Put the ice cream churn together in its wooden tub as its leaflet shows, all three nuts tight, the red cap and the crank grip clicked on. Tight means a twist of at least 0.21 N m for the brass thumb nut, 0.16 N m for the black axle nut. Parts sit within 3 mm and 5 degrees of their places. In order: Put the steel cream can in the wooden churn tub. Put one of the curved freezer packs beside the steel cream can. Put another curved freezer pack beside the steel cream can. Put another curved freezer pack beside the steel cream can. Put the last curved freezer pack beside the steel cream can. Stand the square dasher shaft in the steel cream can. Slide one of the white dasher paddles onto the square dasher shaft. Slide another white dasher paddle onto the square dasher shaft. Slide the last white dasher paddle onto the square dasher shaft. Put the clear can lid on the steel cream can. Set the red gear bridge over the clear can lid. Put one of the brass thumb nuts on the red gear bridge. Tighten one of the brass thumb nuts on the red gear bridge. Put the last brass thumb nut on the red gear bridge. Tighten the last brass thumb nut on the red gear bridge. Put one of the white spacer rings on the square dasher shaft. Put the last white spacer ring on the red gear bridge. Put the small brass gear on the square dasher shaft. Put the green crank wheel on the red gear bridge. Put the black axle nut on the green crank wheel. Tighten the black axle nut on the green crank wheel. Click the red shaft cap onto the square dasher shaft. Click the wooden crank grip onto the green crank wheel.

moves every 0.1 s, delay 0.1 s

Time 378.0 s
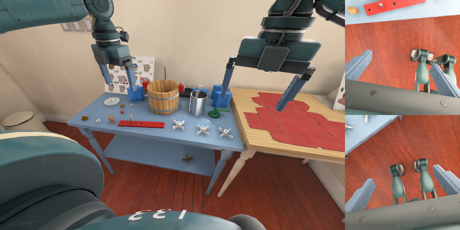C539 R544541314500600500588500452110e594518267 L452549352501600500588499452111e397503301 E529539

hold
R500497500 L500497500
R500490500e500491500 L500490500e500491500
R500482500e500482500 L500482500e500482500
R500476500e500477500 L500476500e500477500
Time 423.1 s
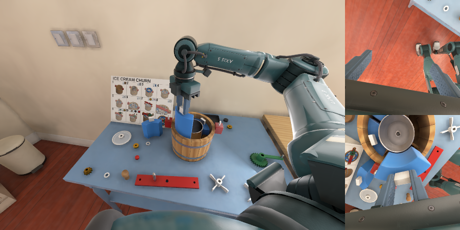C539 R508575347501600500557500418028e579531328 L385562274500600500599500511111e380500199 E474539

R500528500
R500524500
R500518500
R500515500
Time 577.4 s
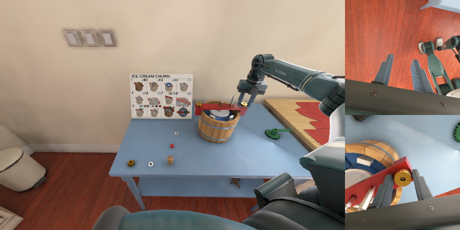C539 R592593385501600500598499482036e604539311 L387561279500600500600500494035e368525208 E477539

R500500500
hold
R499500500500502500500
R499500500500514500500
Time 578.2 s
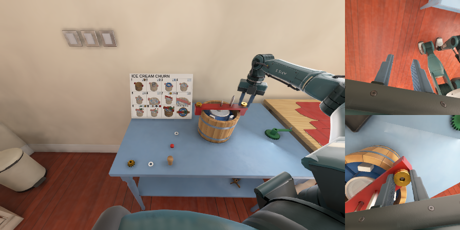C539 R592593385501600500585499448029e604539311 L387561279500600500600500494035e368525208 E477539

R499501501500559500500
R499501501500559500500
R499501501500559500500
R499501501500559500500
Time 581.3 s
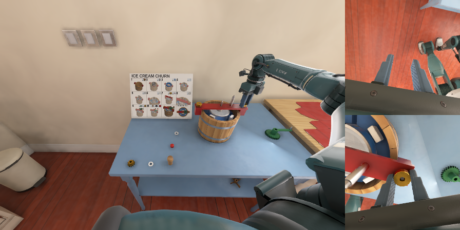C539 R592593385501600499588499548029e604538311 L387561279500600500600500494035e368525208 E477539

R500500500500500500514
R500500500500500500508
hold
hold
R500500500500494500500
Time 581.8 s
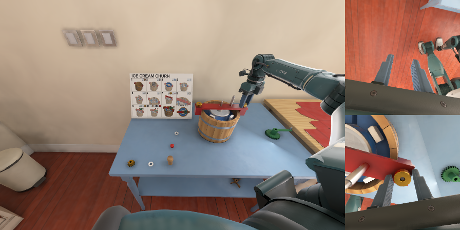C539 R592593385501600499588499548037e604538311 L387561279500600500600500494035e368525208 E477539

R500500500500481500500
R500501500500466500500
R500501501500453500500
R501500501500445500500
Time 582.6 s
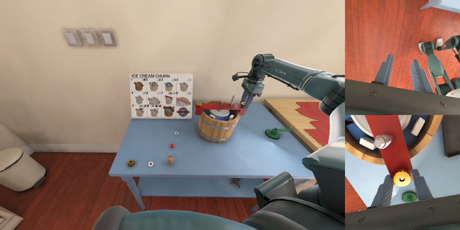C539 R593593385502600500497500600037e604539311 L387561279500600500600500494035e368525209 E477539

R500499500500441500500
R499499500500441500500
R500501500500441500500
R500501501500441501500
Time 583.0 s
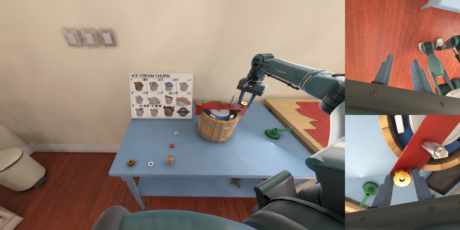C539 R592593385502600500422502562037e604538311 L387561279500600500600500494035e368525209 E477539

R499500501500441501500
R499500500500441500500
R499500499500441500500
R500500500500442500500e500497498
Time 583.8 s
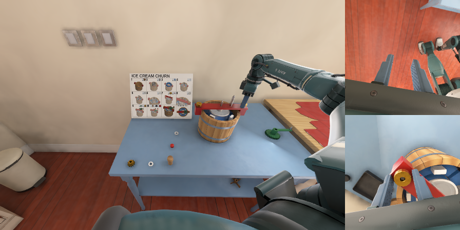C539 R592593386501600500451501413037e604538311 L387561279500600500600500494035e368525209 E477539

R500500499500441501500
R500500499500441500500
R500500499500441500500
R500500499500441500500e499496501
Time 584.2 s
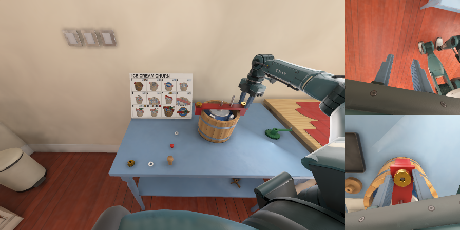C539 R592593385501600500535500406037e604539311 L387561279500600500600500494035e368525209 E477539

R501500500500441500500
R500499500500445500500
R501500500500454500500
R500500500500467500482
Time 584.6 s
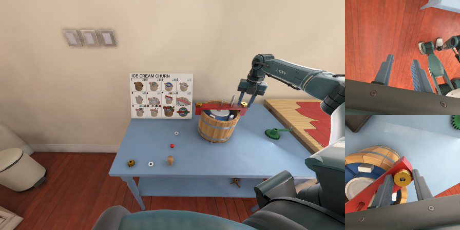C539 R592593385501600500593499464037e604538311 L387561279500600500600500494035e368525209 E477539

R500500500500483500500
hold
hold
R500500500500505500500
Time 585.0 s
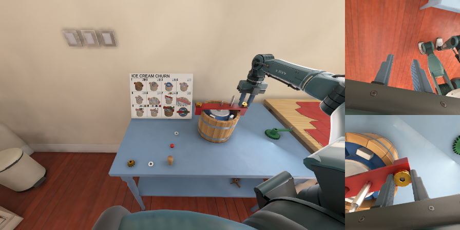C539 R592593385501600499600499495029e604538311 L387561279500600500600500494035e368525208 E477539

R499500500500518500500
R499500500500533500500
R499500500500546500500
R499500500500554500500
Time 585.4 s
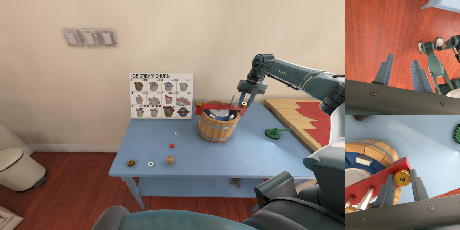C539 R592593385501600499595499470029e604538311 L387561279500600500600500494035e368525208 E477539

R499500501500557500500
R499500501500558500500
R499500501500558500500
R499500501500557500500e499498501
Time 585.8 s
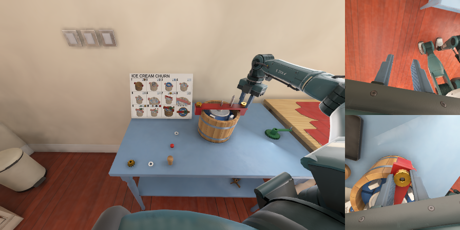C539 R592593385501600500543500410029e604539311 L387561279500600500600500494035e368525209 E477539

R499501501500557500500
R500501501500558500500
R500501501500558500500
R500501501500557500500
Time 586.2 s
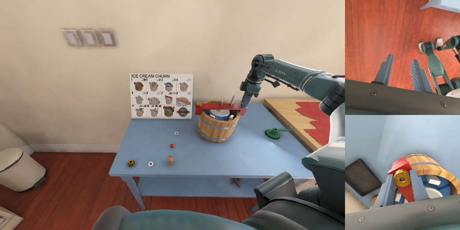C539 R592593385501600500461501408029e604539311 L387561279500600500600500494035e368525209 E477539

R500501501500557500500e499497500
R500501501500558500500
R500501501500558500500
R500501501499557500500
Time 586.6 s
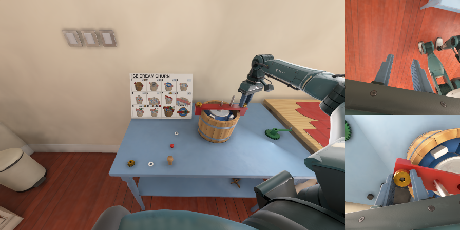C539 R592594386501600500405501468029e604538311 L387561279500600500600500494035e368525209 E477539

R500501501499557500500
R500501500500558500500
R500501500500558499500
R500501500500557499500
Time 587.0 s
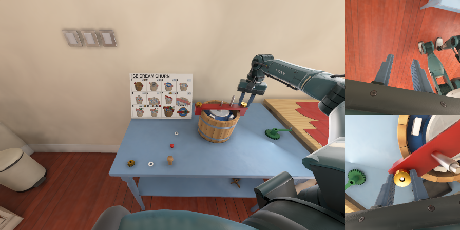C539 R592594386501600500413501550029e604539311 L387561279500600500600500494035e368525209 E477539

R500501500500557500500
R500501500500558500500e499496500
R500501500500558500500
R500501500500554500500
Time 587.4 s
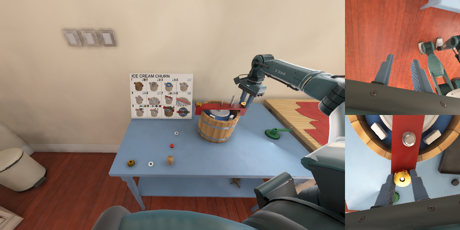C539 R593594385502600500480501598029e604538311 L387561279500600500600500494035e368525209 E477539

R500501500500545500500
R500501500500533500500
R500501500500517500500
hold
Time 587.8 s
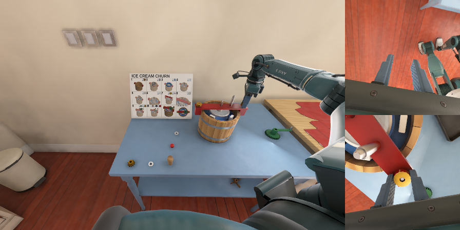C539 R593594385501600500544500590029e604538311 L387561279500600500600500494035e368525209 E477539

hold
R500501500500500500515
R500501500500500500508
R500500500
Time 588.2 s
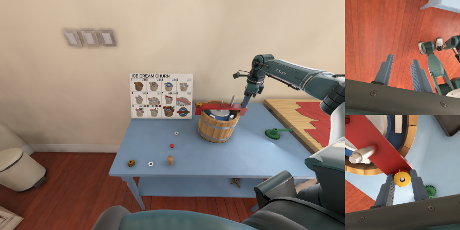C539 R593594385501600500548500588034e604538311 L387561279500600500600500494035e368525209 E477539

hold
R500499500500499500500
R500500500500489500500
R500500501500476500500
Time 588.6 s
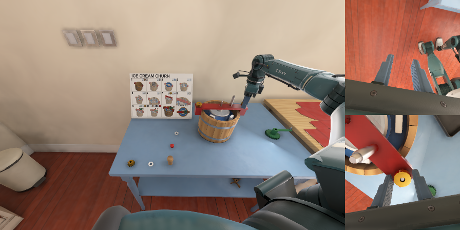C539 R592594385501600499546500589037e604538311 L387561279500600500600500494035e368525209 E477539

R501500501500462500500
R500500501500452500500
R500500500500448500500
R500500500500447500500
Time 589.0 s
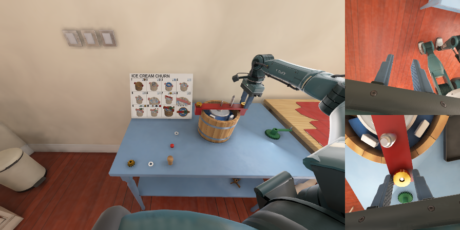C539 R593594385501600499489501599037e604538311 L387561279500600500600500494035e368525209 E477539

R500500501500446500500
R500500501500446500500
R499500501500446500500e499497500
R500500500500446500500
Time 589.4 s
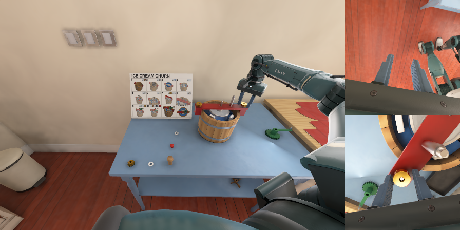C539 R592594386502600500422502562037e604539311 L387561279500600500600500494035e368525208 E477539

R499500500500446501500
R499501500500446501500
R499500500500446500500
R500500500500446500500
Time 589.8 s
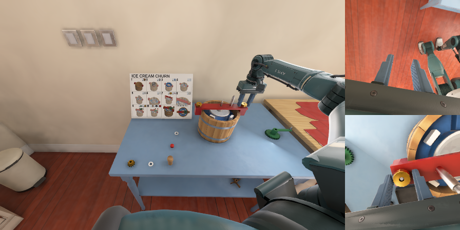C539 R592594386501600500401501487037e604539311 L387561279500600500600500494035e368525208 E477539

R500500500500446500500
R499500500500447501500
R499500499500447501500
R500500499500447500500e500497499
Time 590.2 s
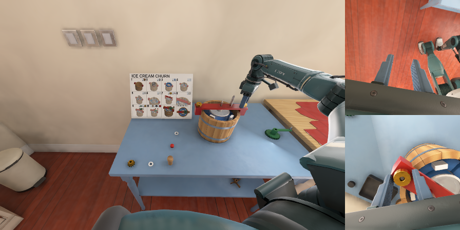C539 R592594386501600500439500421037e604539311 L387561279500600500600500494035e368525208 E477539

R500500499500453500500
R499500500500462500481
R500500500500477500500
R500500500500491500500
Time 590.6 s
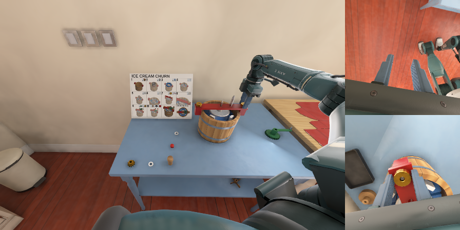C539 R592594385501600500497500400030e604539311 L387561279500600500600500494035e368525208 E477539

hold
R500500501500501500500
R500500501500511500500
R500500501500524500500
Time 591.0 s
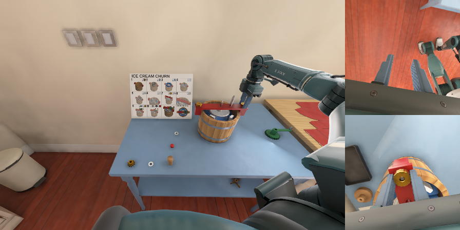C539 R592594385501600499499499400029e604539311 L387561279500600500600500494035e368525209 E477539

R500500501500538500500
R501500501500548500500
R501500501500553500500
R501500501500554500500
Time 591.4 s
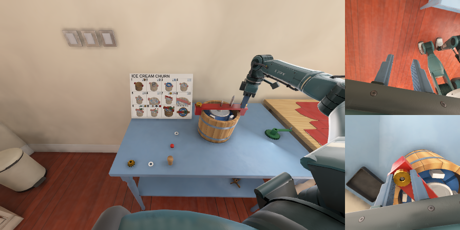C539 R592594385501600500444500417029e604539311 L387561279500600500600500494035e368525208 E477539

R501500501500554499500
R501500500500554499500e499496500
R501500500500554499500
R501500500500554499500
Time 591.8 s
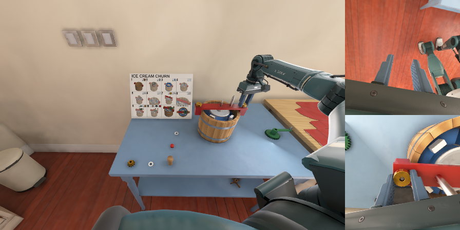C539 R592594386501600500402501482029e603539311 L387561279500600500600500494035e368525208 E477539

R500500500500554499500
R500500500500554499500
R500500499500554499500
R500500499500554500500
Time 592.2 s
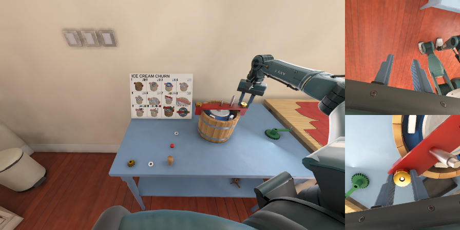C539 R593594386501600500419501558029e604539311 L387561279500600500600500494035e368525208 E477539

R500500499500554500500
R499500499500554500500
R499500500500554500500
R499500500499553500500e498497500
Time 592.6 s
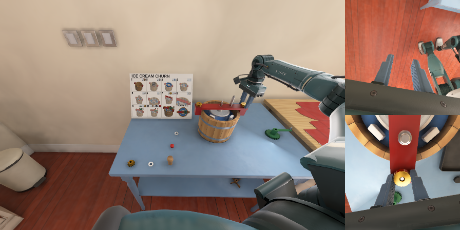C539 R593594385502600500484500599029e604539311 L387561279500600500600500494035e368525208 E477539

R499500500500547500500
R499500500500538500500
R499500500500523500500
hold
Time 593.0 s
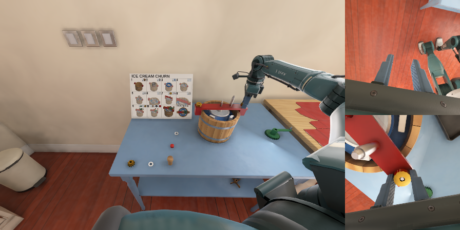C539 R593594385502600499545500589029e604539311 L387561279500600500600500494035e368525209 E477539

R499500501500502500500
hold
R499500501500501500500
R499500501500503500500
R499500501500506500500
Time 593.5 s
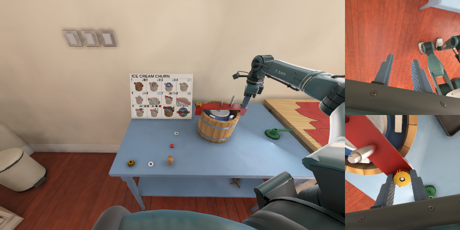C539 R593594385502600499548500588029e604539311 L387561279500600500600500494035e368525209 E477539

R499500501500508500500
R500500501500509500500
R500500500
R500500500500503500500
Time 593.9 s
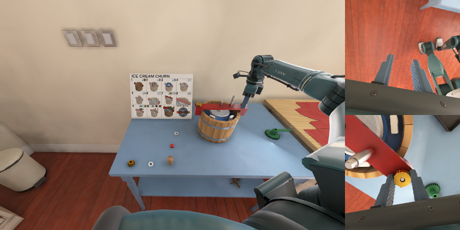C539 R592594385502600499557500582029e604539311 L387561279500600500600500494035e368525208 E477539

hold
hold
R500500500500501500514
R500500500500501500508
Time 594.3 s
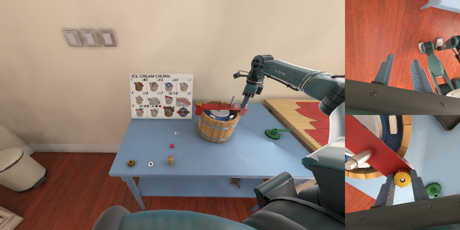C539 R592594385502600499558500582030e604539311 L387561279500600500600500494035e368525208 E477539

R500500500500500500500
hold
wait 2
R500500500500500500481
hold
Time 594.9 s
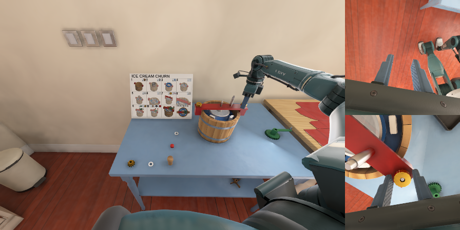C539 R592594385502600499558500582037e604539311 L387561279500600500600500494035e368525208 E477539

hold
hold
R500500500500503500500
R500500500500511500500
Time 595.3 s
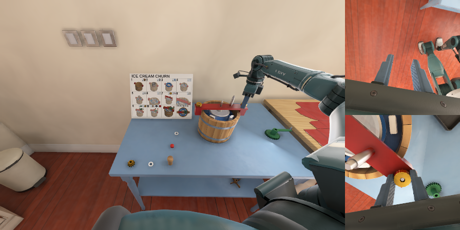C539 R592594385502600499558500581029e604539311 L387561279500600500600500494035e368525208 E477539

R500500500500518500500
R500500500500521500500
R500500500500518500500
hold
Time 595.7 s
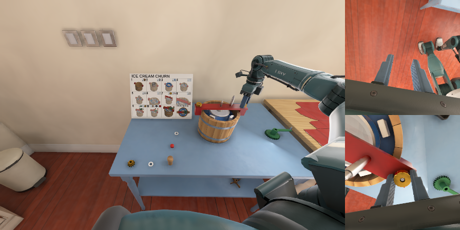C539 R592594385502600499576499565029e604539311 L387561279500600500600500494035e368525208 E477539

R500500500500503500500
hold
hold
R500500500500501500515
R500500500500501500512
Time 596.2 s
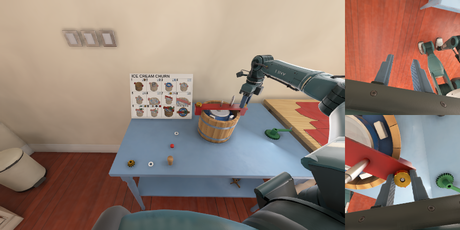C539 R592594385502600499579499561029e604539311 L387561279500600500600500494035e368525208 E477539

hold
hold
R500497500
R500491500
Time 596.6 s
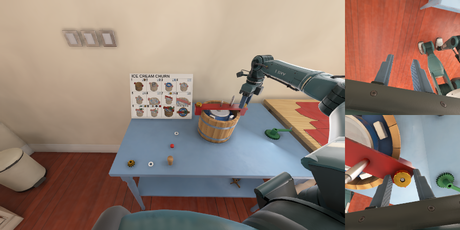C539 R592594385501600499579499561041e604539311 L387561279500600500600500494035e368525208 E477539

R499482498
R495471495500498500500
R488468490500494500496
R479476483500490500500
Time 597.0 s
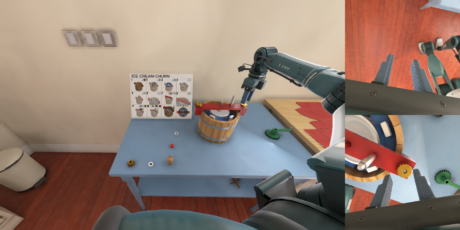C539 R591585384501600500578499563040e604537310 L387561279500600500600500494035e368525208 E477539

R470489475500486500500
R460504469500482500500
R453514465499479500500
R450519464499478500500e504502494
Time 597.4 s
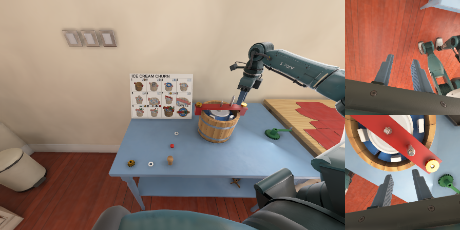C539 R576582373502600500562499579037e608537306 L387561279500600500600500494035e368525209 E477539

R448520465499477501500e501501499
R447521467499477501500e496501505
R446522469499477501500e491501511
R445523471500478500500e486500516
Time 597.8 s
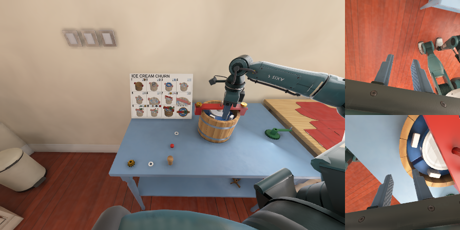C539 R555590358502600500533499595037e609538305 L387561279500600500600500494035e368525209 E477539

R445524472500478500500
R445525474499478501500
R445526476499478501500
R444526478500478501500
